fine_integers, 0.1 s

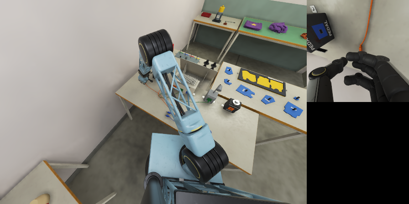R 818 392 93, 48 15 -86, -78 52 -35, 14, tips 0 -43 176, 30 -18 148, 0 -6 165, -30 -22 139. Base. Camera 7 209 932, 53 5 -85, 9 -100 0
81753,39220,9275,-13264,22650,-1597,1362,0,-4266,17596,3034,-1822,14781,0,-575,16544,-3035,-2210,13866,0,0,0

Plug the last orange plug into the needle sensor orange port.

81674,39137,4744,-13271,22652,-1600,1366,0,-4281,17623,3034,-1836,14762,0,-561,16543,-3034,-2226,13842,7,0,3
